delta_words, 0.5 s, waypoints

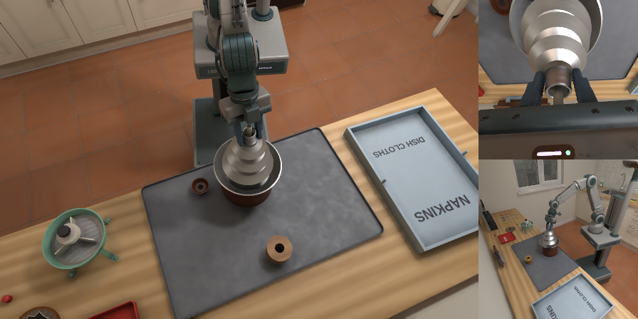R 27 648 422, 12 96 -27, 91 0 41, 41. Camera 929, 0 88 48, 100 0 0

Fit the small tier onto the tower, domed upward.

R away 1 open 18
